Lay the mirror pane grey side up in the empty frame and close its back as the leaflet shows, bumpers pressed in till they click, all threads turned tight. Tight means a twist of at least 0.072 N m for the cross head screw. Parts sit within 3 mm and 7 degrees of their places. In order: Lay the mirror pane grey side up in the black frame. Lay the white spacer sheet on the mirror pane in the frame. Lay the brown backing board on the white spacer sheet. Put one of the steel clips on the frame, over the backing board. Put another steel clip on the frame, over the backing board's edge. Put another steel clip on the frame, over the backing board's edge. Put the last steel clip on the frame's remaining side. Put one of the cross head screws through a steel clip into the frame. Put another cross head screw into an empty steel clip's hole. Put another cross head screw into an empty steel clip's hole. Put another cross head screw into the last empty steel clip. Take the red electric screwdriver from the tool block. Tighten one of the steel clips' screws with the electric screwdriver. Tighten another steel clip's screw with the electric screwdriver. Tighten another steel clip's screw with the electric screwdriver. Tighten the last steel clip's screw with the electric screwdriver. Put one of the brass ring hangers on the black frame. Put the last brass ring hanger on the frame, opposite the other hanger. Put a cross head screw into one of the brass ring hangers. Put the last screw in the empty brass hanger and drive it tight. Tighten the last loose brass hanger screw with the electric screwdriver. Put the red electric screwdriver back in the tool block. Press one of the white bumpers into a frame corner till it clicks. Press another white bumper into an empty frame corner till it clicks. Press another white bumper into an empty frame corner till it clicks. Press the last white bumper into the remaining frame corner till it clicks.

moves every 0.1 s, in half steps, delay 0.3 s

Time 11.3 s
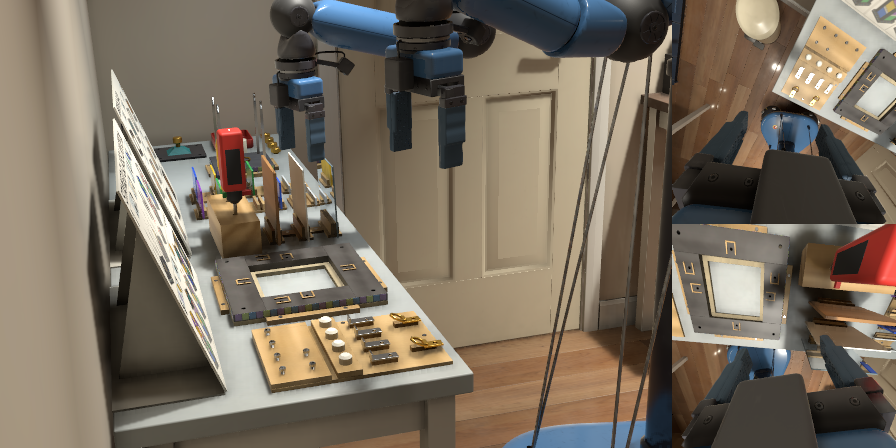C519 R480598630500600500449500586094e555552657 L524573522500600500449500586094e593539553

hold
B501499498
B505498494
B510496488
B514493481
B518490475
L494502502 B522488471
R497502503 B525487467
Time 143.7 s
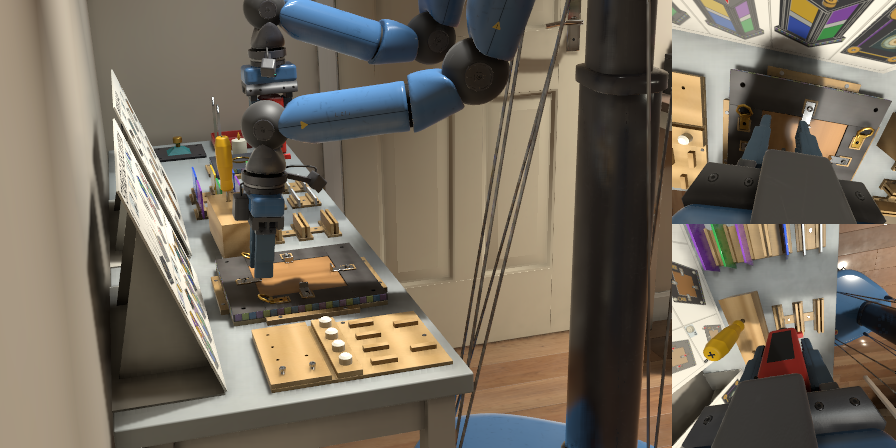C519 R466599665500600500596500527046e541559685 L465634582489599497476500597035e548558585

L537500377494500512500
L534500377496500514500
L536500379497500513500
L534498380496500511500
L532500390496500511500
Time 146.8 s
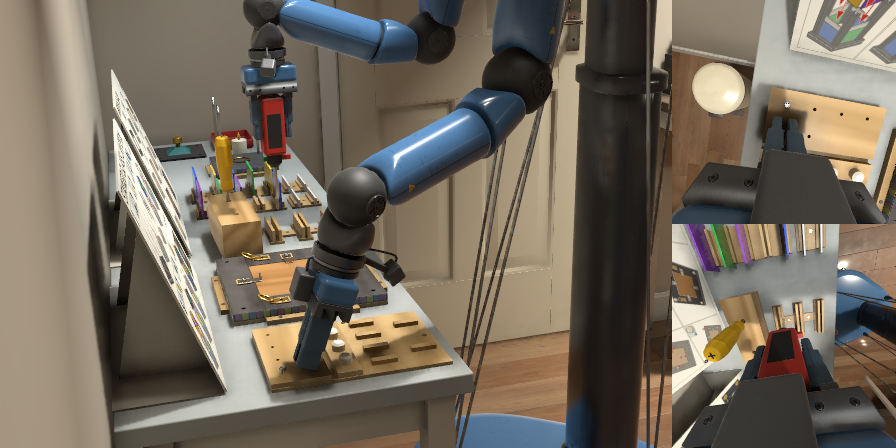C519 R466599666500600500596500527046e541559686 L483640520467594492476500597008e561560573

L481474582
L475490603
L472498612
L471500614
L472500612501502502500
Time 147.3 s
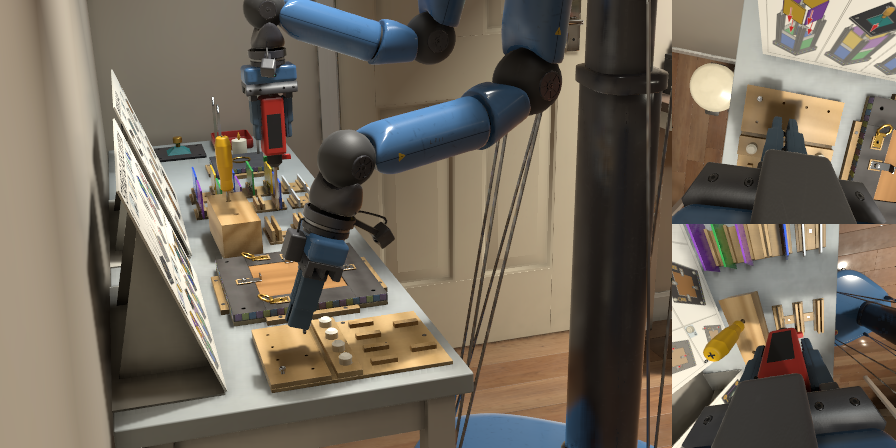C519 R466599666500600500596500527046e541559685 L480631533467594491476500597008e566561578

L474500614
L472500615
L472500615
L472500615
L471500614
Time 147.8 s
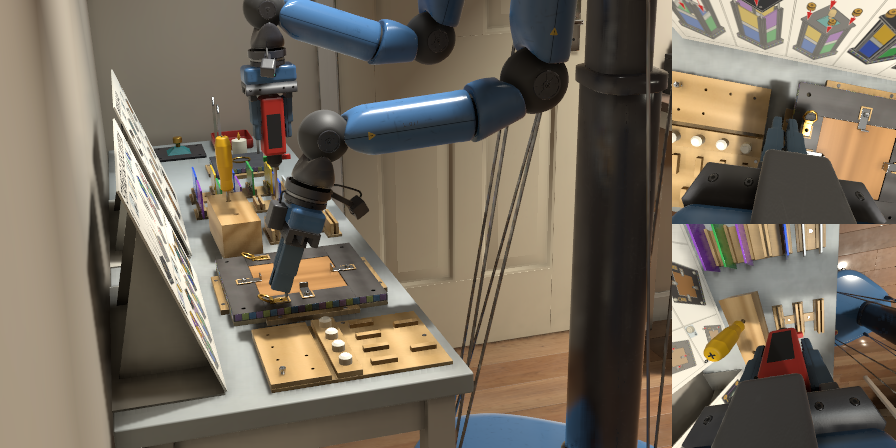C519 R466599665500600500596500527046e541559685 L472631565467594491476501597008e569562583

L471500614
L472500615
L472500612
L473502607
L481510582
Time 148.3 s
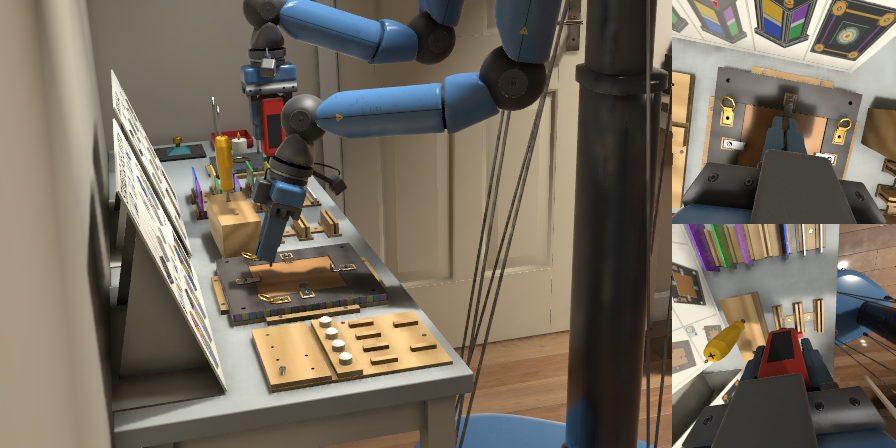C519 R466599666500600500596500527046e541559686 L464631596467594491476501597008e562561586

L490522544
L497522515
L500510503
hold
hold
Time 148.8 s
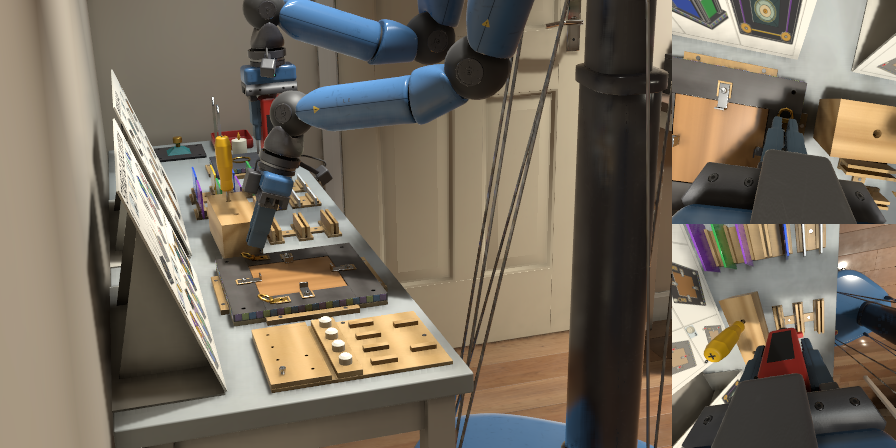C519 R466599666500600500596500527046e541559686 L459634618467594492476500597008e550558594

hold
L500502500
L500506500497500500500
L499508498
L499508498
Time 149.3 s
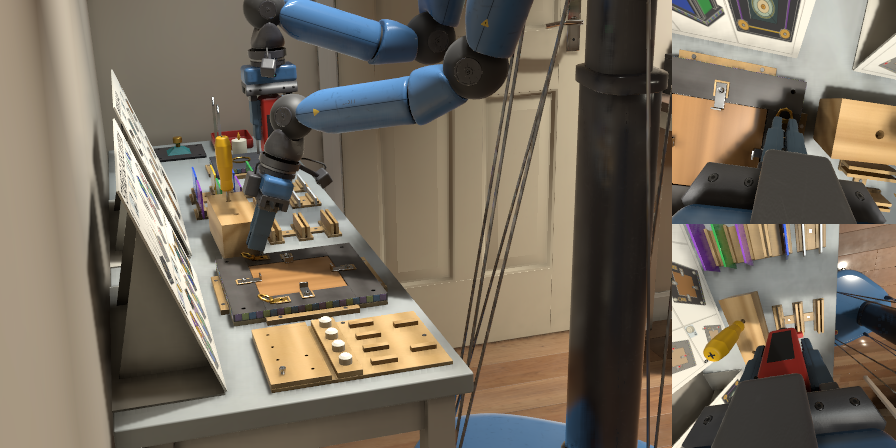C519 R466599666500600500596500527046e541559686 L459635618467594492476500597008e550558594

L500506500
L503506500
L503508500
L503508500499500498500
hold
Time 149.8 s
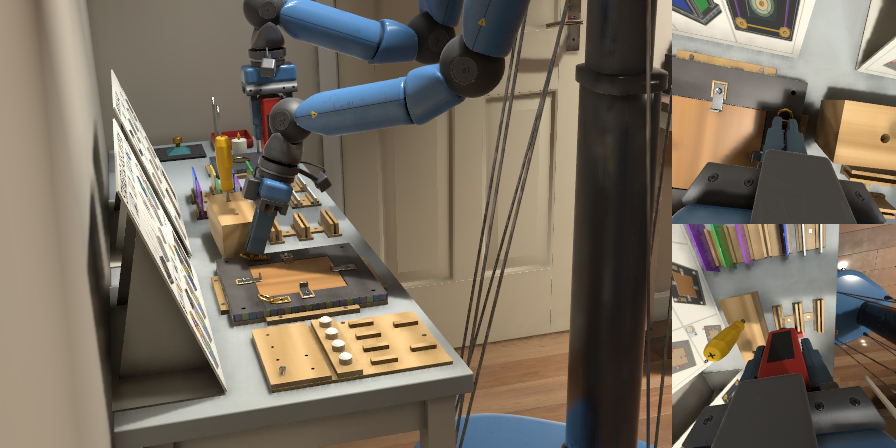C519 R466599666500600500596500527046e541559686 L458637618467594491476501597008e548557595

hold
L503498500
L503488500
L502488499
hold
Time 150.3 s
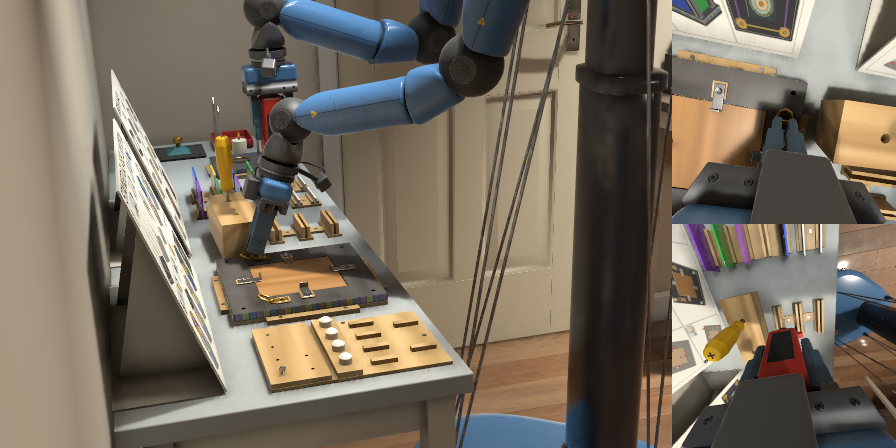C519 R466599666500600500596500527046e541559686 L458637618467594490476502597008e548557595

hold
L500498500
hold
L498504501
L498508501
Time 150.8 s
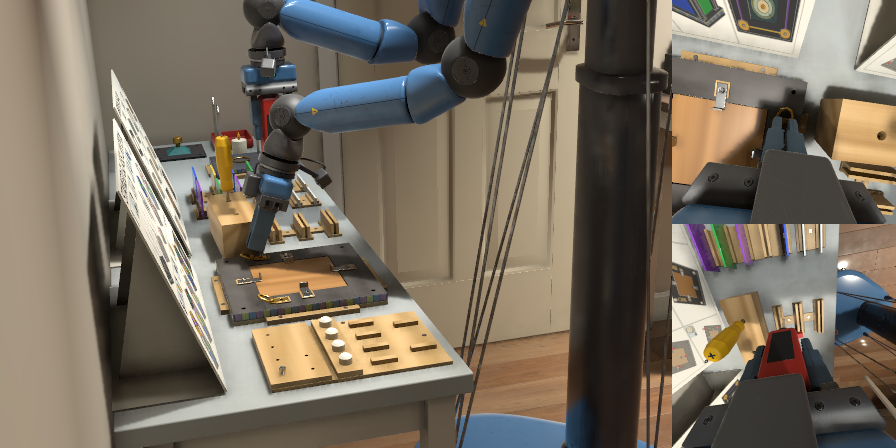C519 R466599666500600500596500527046e541559686 L459635618467594490476502597008e549558595

L500506500
L502504499
L502504499
L503504500
L503506500
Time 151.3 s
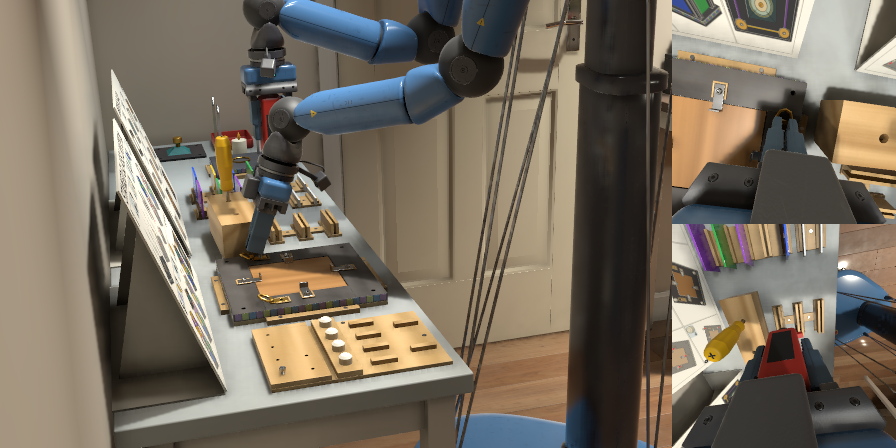C519 R466599666500600500596500527046e541559686 L458636618467594490476502597008e548557595

L503508500
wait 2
L504498499
L504488499
L500488500
L500494500
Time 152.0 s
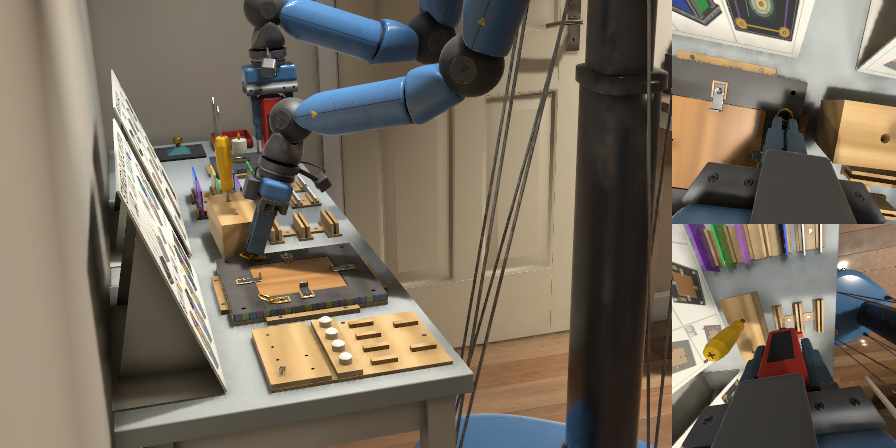C519 R466599666500600500596500527046e541559685 L458637618467594490476502597008e548557595

hold
hold
hold
L497504500497500500500
L496506498
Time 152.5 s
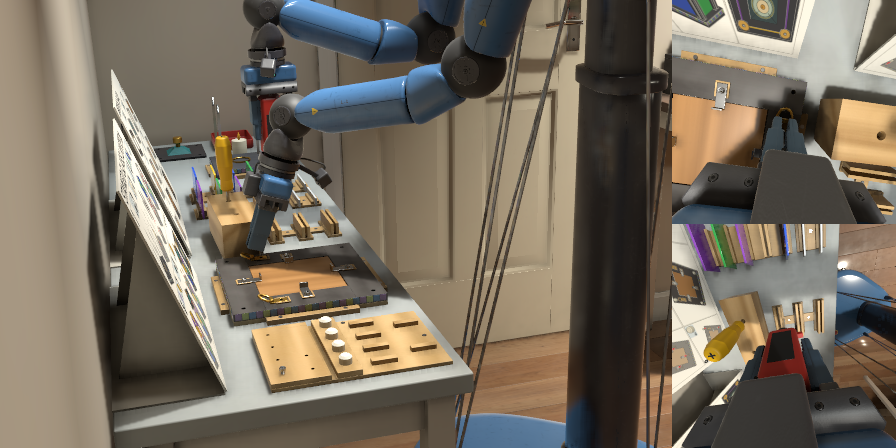C519 R466599666500600500596500527046e541559686 L459635618467594490476502597008e549558595

L497506500
L500504500
L503506500
hold
L504510499
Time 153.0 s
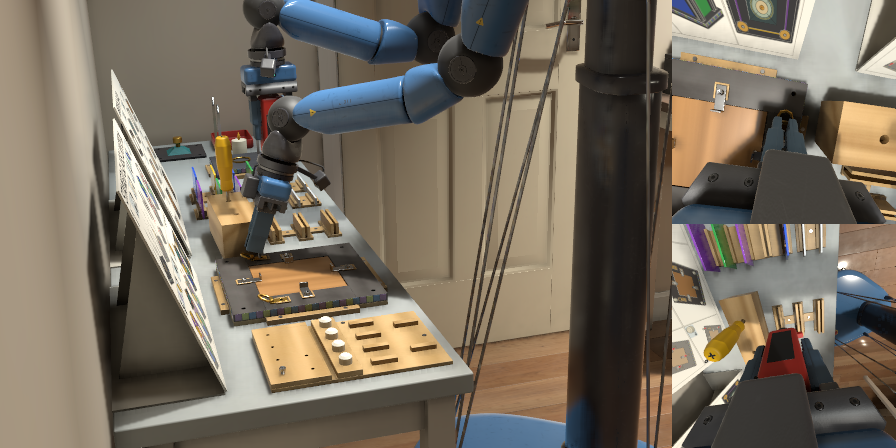C519 R466599666500600500596500527046e541559686 L458636618467594489476503597008e548557595

L504512499
hold
L500500500500500500500
hold
L500500500
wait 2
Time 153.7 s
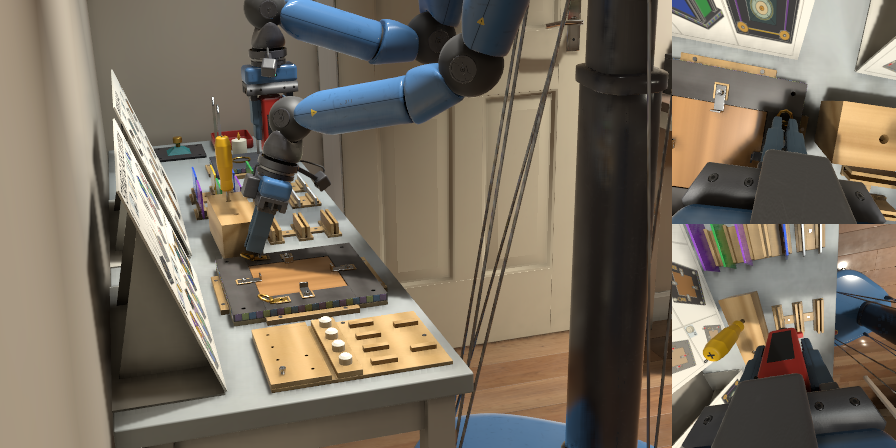C519 R466599666500600500596500527046e541559686 L458636618467594489476503597008e548557595

hold
L506496501500500497500
L506492501
L503494500500500500500
hold
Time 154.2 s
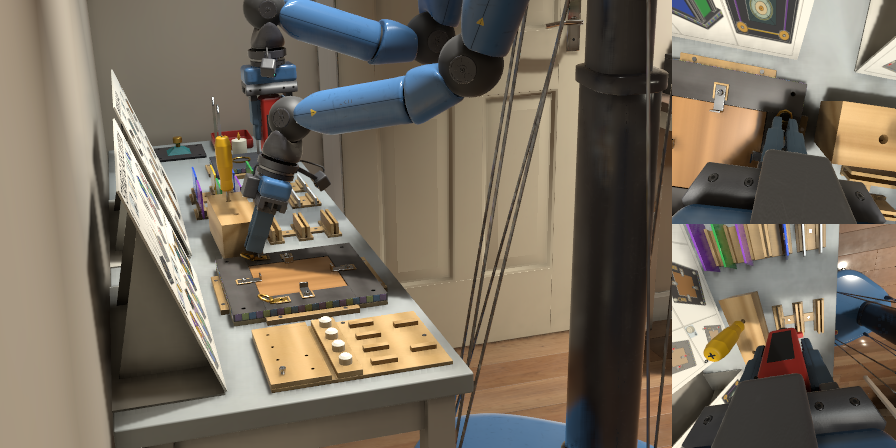C519 R466599666500600500596500527046e541559686 L458636618467594489476503597008e548557595

hold
hold
hold
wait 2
L502498499
hold
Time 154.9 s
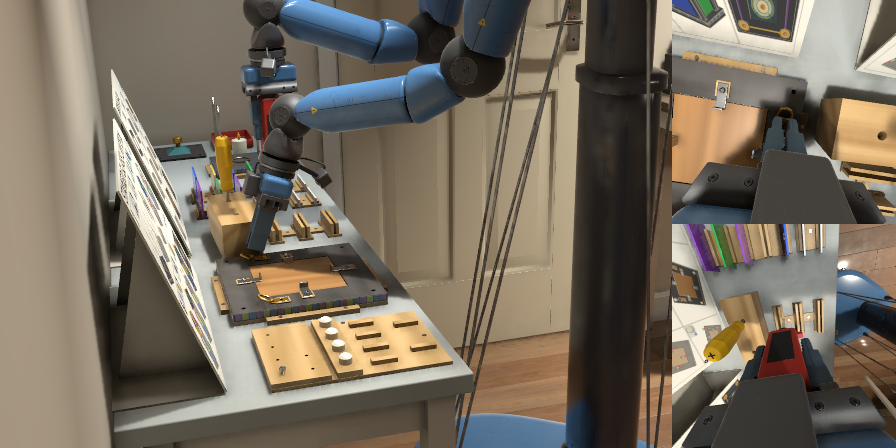C519 R466599666500600500596500527046e541559686 L459635618468594489476503597008e549557595

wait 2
L500502500
L500506500503500500500
L500508500504500502500
L500506500
L501504502
L501502502
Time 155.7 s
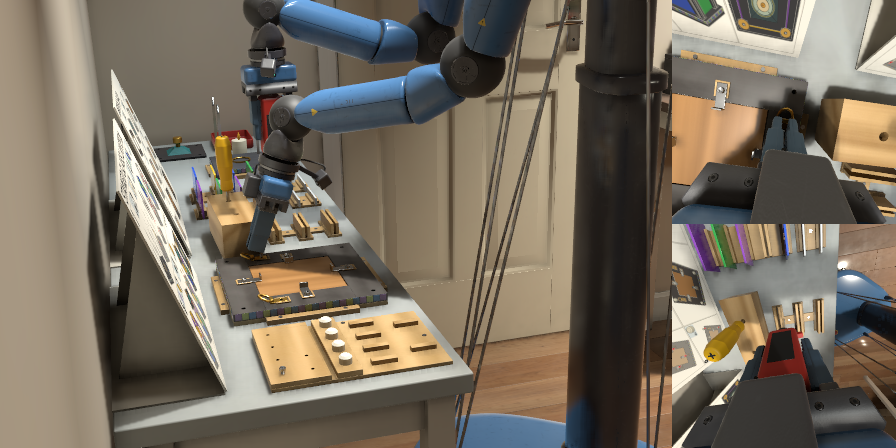C519 R466599666500600500596500527046e541559686 L459636618467594490476502597008e549557595

L503502500
L502504499
L502504499
hold
hold
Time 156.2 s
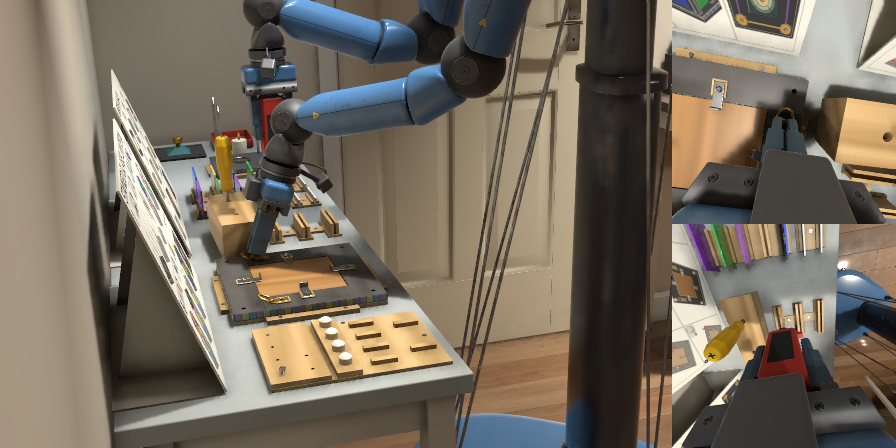C519 R466599666500600500596500527046e541559686 L459637618467594491476501597008e549557595

L500500500500500500512
hold
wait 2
L502496499
L503478495
L505462483
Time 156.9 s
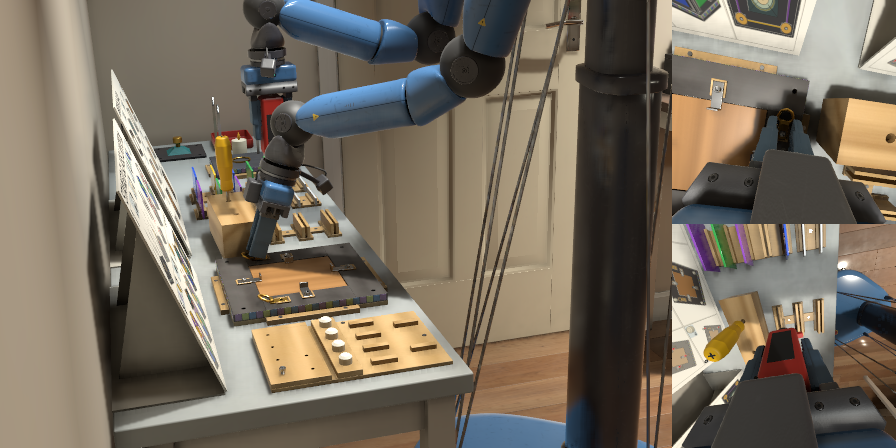C519 R466599666500600500596500527046e541559686 L459638618467594491476501597020e549557595

L508470442
L515490401
L518500382
L519500377
L518500375500500500500
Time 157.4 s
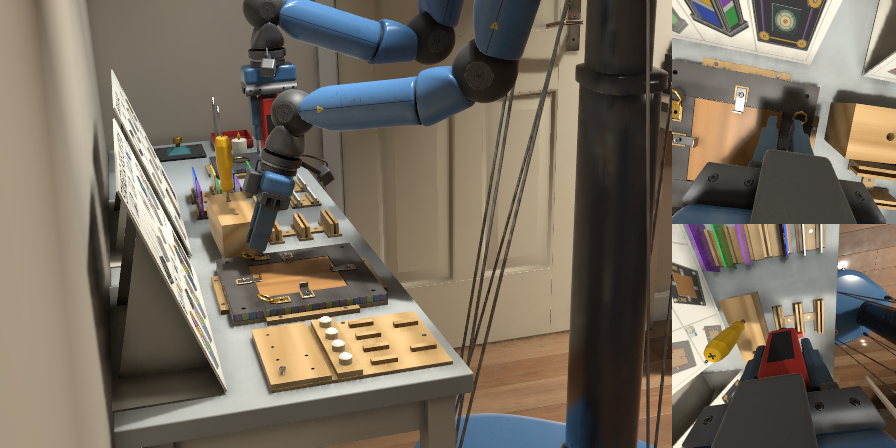C519 R466599666500600500596500527046e541559686 L460632609467594491476501597020e553559592

L519502377
L517502378
L517502378
L519502377
L519502377
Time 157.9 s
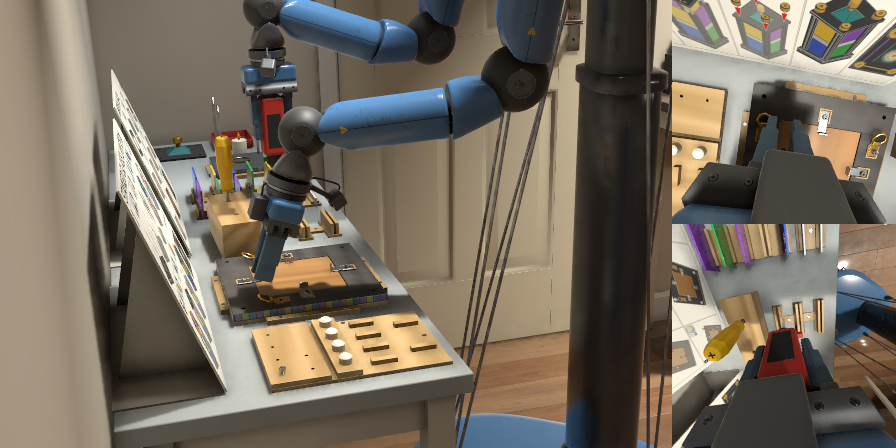C519 R466599665500600500596500527046e541559686 L465632574467594492477500597020e563561584

L519500377500498500500
L519502377
L517500378
L516502387
L512506416
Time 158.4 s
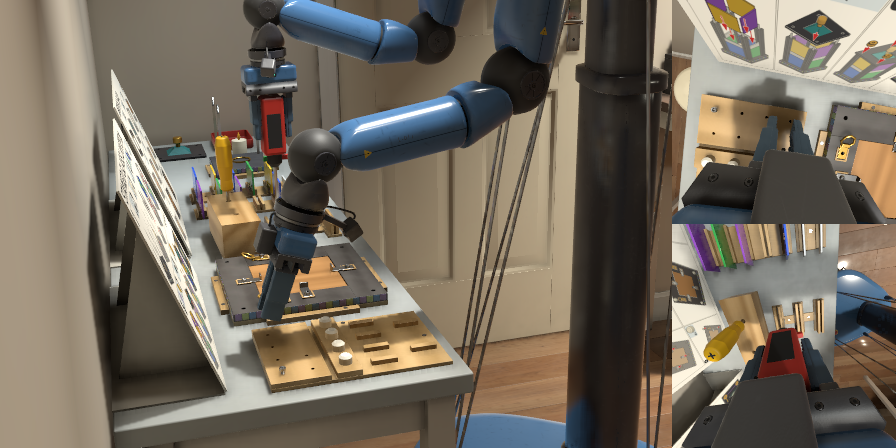C519 R466599666500600500596500527046e541559686 L471633540467594492476500597020e562561579

L507510448500500500500
L504506476
hold
hold
hold
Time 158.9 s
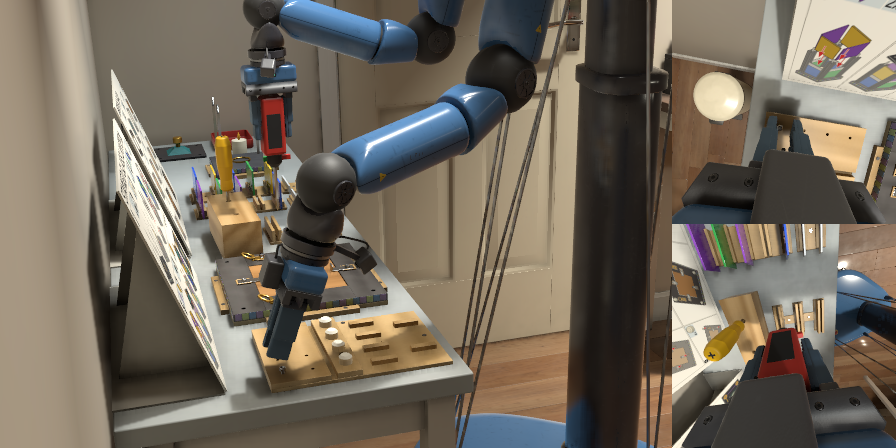C519 R466599665500600500596500527046e541559686 L474635517467594492476499597020e555558569

hold
hold
L498520501
L498538501
L500528500
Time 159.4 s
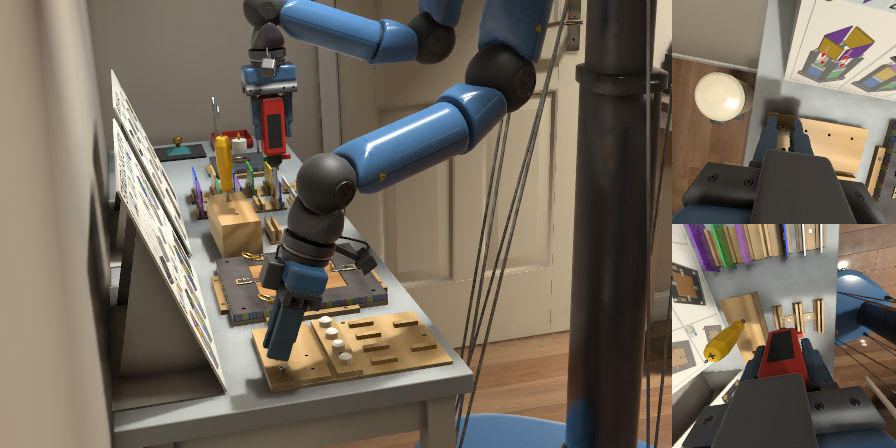C519 R466599666500600500596500527046e541559686 L474635517467594492476500597020e555558569

hold
hold
hold
L501500502500500500480
hold
hold
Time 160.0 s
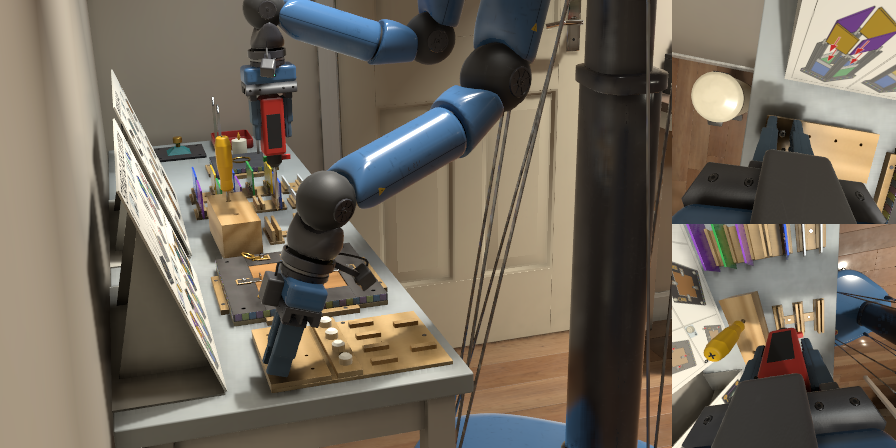C519 R466599666500600500596500527046e541559686 L474640517467594492476500597020e553558567

hold
hold
hold
L502494499
L500472500
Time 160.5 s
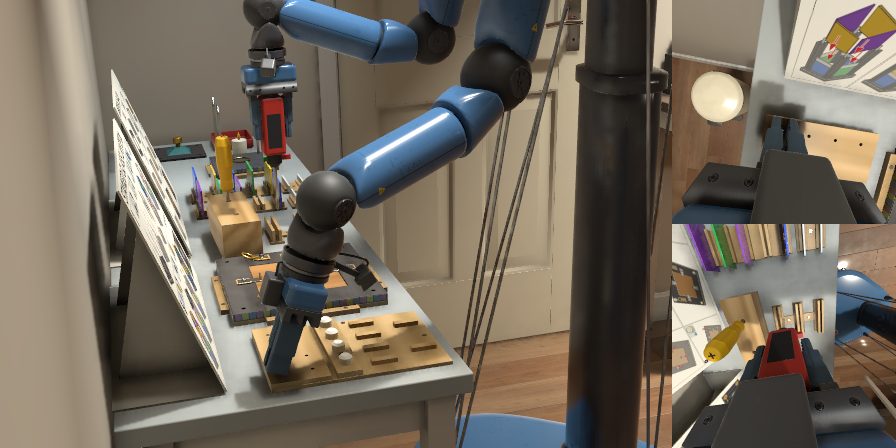C519 R466599666500600500596500527046e541559686 L474640517467594492476500597008e553558567

L501450507
L498454542
L495470583
L494484610
L493496622
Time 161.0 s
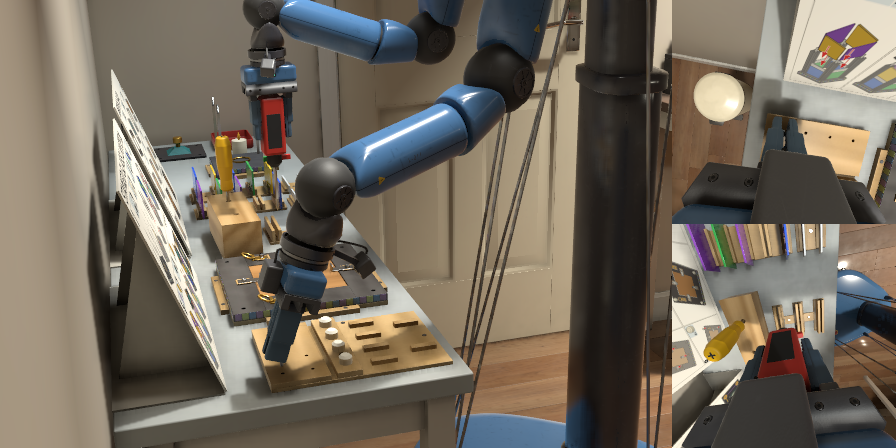C519 R466599665500600500596500527046e541559686 L474634518467594492476500597008e555558569

L494502626
L494502626
L494502623
L494506613
L495518576
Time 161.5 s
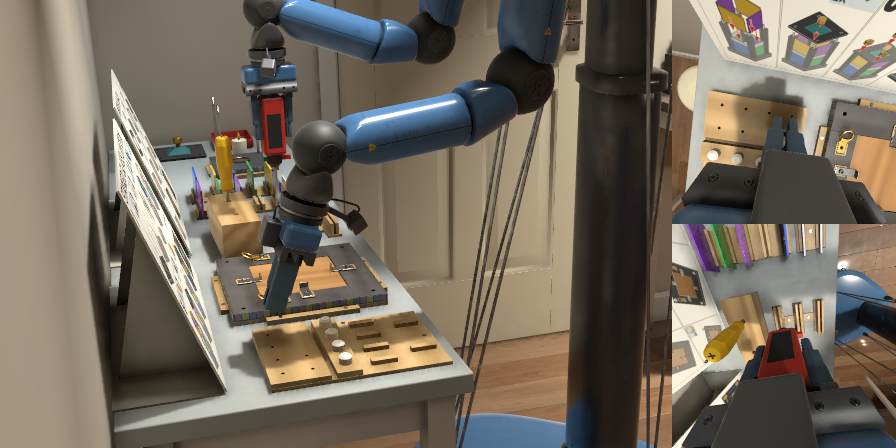C519 R466599666500600500596500527046e541559686 L472630547467594491476501597008e565561580

L498528535
L499520511
hold
hold
hold
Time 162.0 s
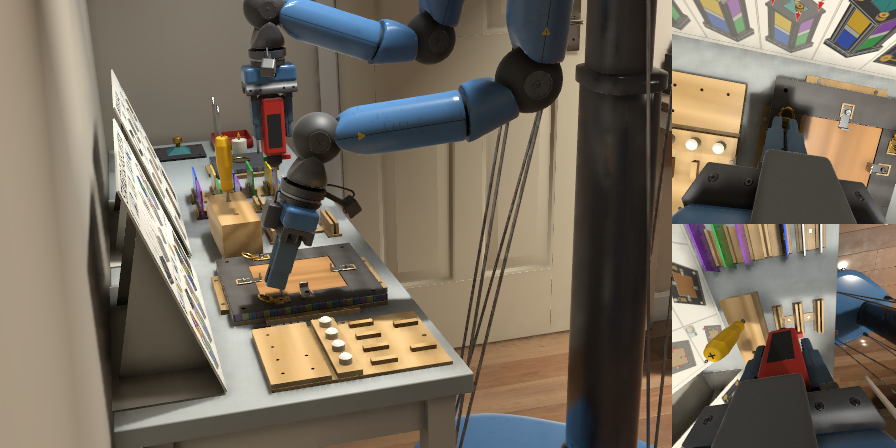C519 R466599666500600500596500527046e541559685 L470634571467594492476500597008e567562583

hold
L500504500503500500500
L500508500507500502500
L502506499
L502504499
